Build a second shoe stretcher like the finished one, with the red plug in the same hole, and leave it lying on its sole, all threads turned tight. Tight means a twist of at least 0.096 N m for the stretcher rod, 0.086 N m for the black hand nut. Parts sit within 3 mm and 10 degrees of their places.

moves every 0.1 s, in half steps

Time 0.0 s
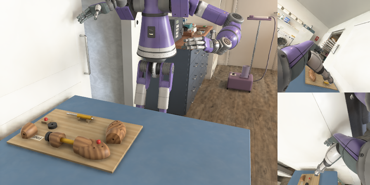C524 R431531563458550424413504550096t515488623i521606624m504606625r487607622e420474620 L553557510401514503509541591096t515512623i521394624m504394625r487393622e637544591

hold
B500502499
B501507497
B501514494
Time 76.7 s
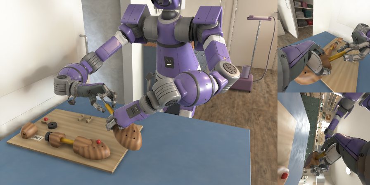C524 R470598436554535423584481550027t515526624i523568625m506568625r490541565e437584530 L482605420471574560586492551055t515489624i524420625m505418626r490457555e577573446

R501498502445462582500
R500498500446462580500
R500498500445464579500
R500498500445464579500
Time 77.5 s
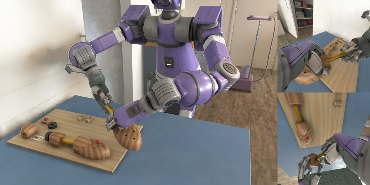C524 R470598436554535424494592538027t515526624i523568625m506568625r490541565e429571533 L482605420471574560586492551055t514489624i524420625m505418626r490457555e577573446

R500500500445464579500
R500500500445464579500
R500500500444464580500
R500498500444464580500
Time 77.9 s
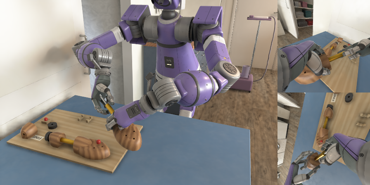C524 R470598436555535424437577490027t515526624i523568625m506568625r490541565e426571539 L482605420471574560586492551055t514489624i524420625m505418626r490457555e577573446

R498498501456472562500
R500498500479488530500
R500500500494498506500
hold
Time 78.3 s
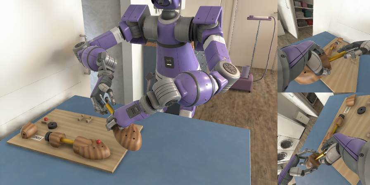C524 R470598436554535424424559473027t515526624i523568625m506568625r490541565e426573543 L482605420471574560586492551055t514489624i524420625m505418626r490457555e577573446

hold
R499500498t500503500i500496500m500496500
R499502498499500498500t501505499i500499500m500499500
R499502498t500502500m500499500
Rt500504500i500496500m500496500
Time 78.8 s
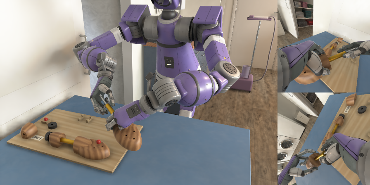C524 R470598436555535424425560473022t515529624i523566625m506566625r490541565e426573543 L482605420471574560585492551055t514489624i524420625m505418626r490457555e577573446

Ri500496500
Rt500504500m500496500
Rt500499500i500496500m500496500
Rm500496500
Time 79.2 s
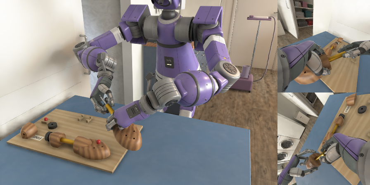C524 R470598436555535424425560473016t515531624i523562625m506561625r490541565e426573543 L482605420471574560585492551055t514489624i524420625m505418626r490457555e577573446

Ri500496500m500496500
Ri500496500m500495500
Ri500496500m501500500
Ri500495500m500501500
Rt500504499i500499499m500498499
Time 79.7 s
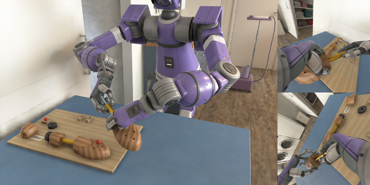C524 R470598436555535424425560473014t515529624i524557626m507558625r490541565e426573543 L482605420471574560586492551055t514489624i524420625m505418626r490457555e577573446

Rt501512497i499496498m499493498r500500498
Rt501514497i499496498r500500497
R500498500503502493500t501514496i499494498m500493497
R500498500524516466500t501514496i499493498r500500497
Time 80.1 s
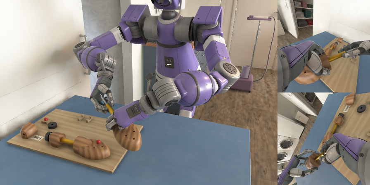C524 R470598436555534424426562474010t515531624i524557625m506557625r490541563e426573543 L482605420471574560585492551055t514489624i524420625m505418626r490457555e577573446

R500500500545528436500t501515495i498492497m500492496r500500497
R500500500554534424500t502516495m499491496
R500500500555536421500t503518495i498491497m499490496r500500497
R500500500556536420500t503520493m499489495
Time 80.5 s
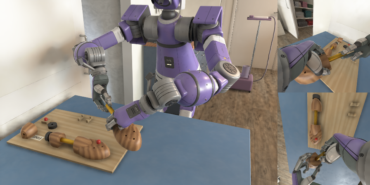C524 R470599436554534423474594524010t514532624i524556625m506557625r490541559e427571537 L482605420471574560585492551055t514489624i524420625m505418626r490457555e577573446

R500498500556534420500t503521493i498490497r500501497
R499498498556534420500i498490496
R499500498555536421500
R500500500555536421500t504521493r500501499
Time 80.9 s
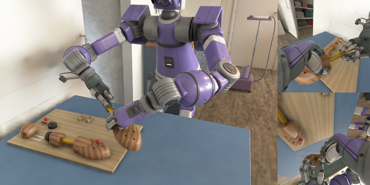C524 R470598436555534424539571559009t514532624i524555625m506557626r490542557e431573530 L482605420470574560585492552055t514489624i524420625m505418626r490457555e577573446

R498500501555536421500
R497502499556536420500
R499502498556536420500
R499502498556536423500
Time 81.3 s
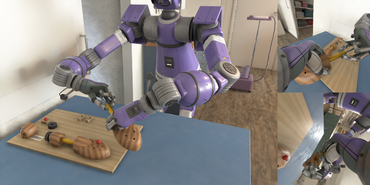C524 R470598436555535424580506560009t515532624i524555625m506557626r490542556e436579527 L482605420470574560585492552055t515489624i524420625m505418626r490457555e577573446

R500502500555536421500
R500502500555536421500 Lt505444478m501528490
R500502500556538420500
R500502500556536423500
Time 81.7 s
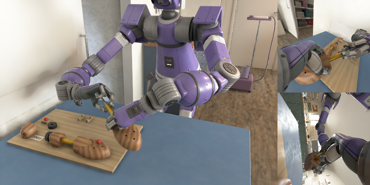C524 R470598436555535424574438526009t515532624i524556625m506557626r490542556e439588533 L482605420470574560585492552055t515489624i524420625m507418626r490457555e577573446

R498504501555536421500
R500502500556538420500
R500502500556538420500
R500502500555536421500
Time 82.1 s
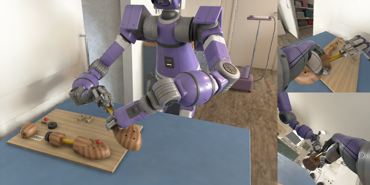C524 R470598436555534424525406476009t515532624i524556625m506556625r490542556e442598546 L482605420470574560585492552055t515489624i524420625m507418626r490457555e577573446

R500502500556538420500
R500502500557538422500
R501502502556536420500
R501500502555536421500
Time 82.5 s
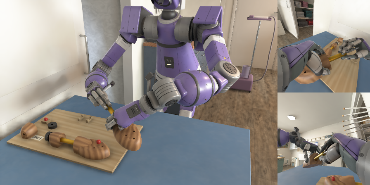C524 R470598436555534424461430440009t516532624i524556625m506556625r490542556e445603559 L482605420471574560585492552055t514489624i525420625m507418626r490457555e577573446

R500500500556536423500
R500502500556536423500
R500502500553534427500
R500502500546528438500
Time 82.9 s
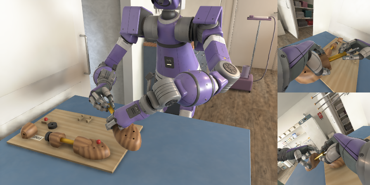C524 R470598436555534424421492439009t515532624i524556625m506556625r490542556e449606559 L482605420471574560585492552055t514489624i525420625m507418626r490457555e577573446

R500500500538524451500e515506467
R499500498532520457500
R499500498530520458500t503518494i497491496m499490495r500501499
R500502500532520457500t503515495i497492497m499491496
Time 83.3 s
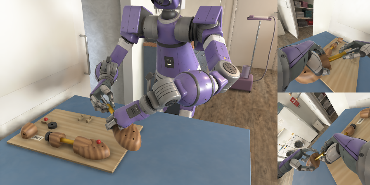C524 R470598436555534423417533455009t514532624i524555625m506556625r490543556e452607552 L482605420471574560585492551055t514489624i525420625m507418626r490457555e577573446

R500500500532520457500t504518494i498492497m499490495e509496454
R499500498532520457500t506520493i498491496m500489494
R499500498530518460500t506516495i499493497m500491496
R500500500518510477500t503505499i499498500m500497499
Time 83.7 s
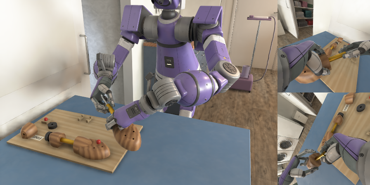C524 R470598436555534424427565477009t511532624i524553624m506557626r490543555e455607542 L482605420471574560585492551055t513489624i525420625m507417626r490457555e577573446

Rt501499500i500502501m499500500
Rt501498500i500503500m500500499
R498500501500500500500t501499500i500503500m500501500 Lt509444478i496532491
Rt501498500i500503500m500502500
